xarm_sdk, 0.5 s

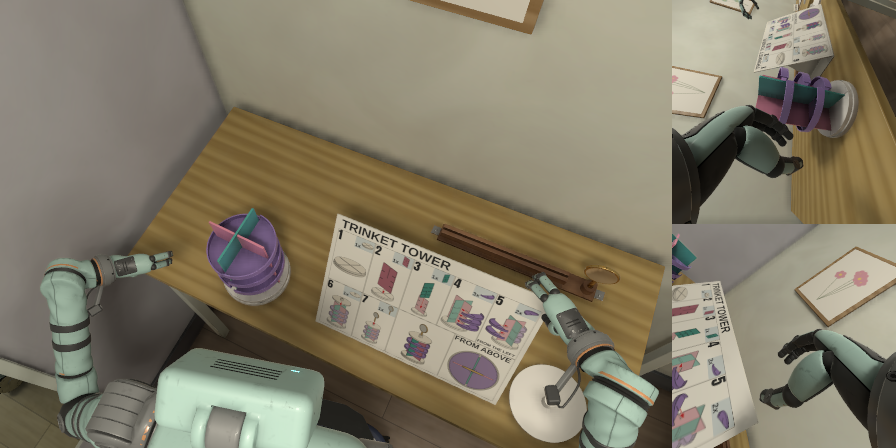R 393 -381 357, 50 16 -85, 69 51 51, 50, tips 13 8 104, 21 70 105, 6 70 105. L 378 391 172, 57 -6 -82, -32 90 -29, 26, tips 13 -20 105, 20 -58 106, 5 -59 105. Base. Camera 47 -168 1222, 43 17 -89, 24 -97 -6
right.set_servo_cartesian([392.9, -381.3, 356.9, 149.1, 8.5, 121.5])
right.set_gripper_position(522)
right.move_thumb(12.9, 8.3, 104.0)
right.move_index(20.5, 70.4, 105.0)
right.move_middle(5.6, 70.4, 105.3)
left.set_servo_cartesian([377.6, 391.4, 171.8, -160.5, 29.9, -150.6])
left.set_gripper_position(275)
left.move_thumb(12.8, -19.8, 104.5)
left.move_index(19.9, -58.3, 105.6)
left.move_middle(5.4, -58.7, 105.2)
base.move(0.0, 0.0, 0.0)

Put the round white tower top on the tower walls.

right.set_servo_cartesian([340.8, -426.3, 248.3, 160.0, 19.2, 124.1])
right.set_gripper_position(520)
right.move_thumb(13.0, 8.4, 104.0)
right.move_index(20.5, 70.5, 105.0)
right.move_middle(5.7, 70.5, 105.3)
left.set_servo_cartesian([377.5, 391.5, 171.5, -160.5, 29.9, -150.5])
left.set_gripper_position(274)
left.move_thumb(12.8, -19.4, 104.7)
left.move_middle(6.0, -59.0, 105.1)
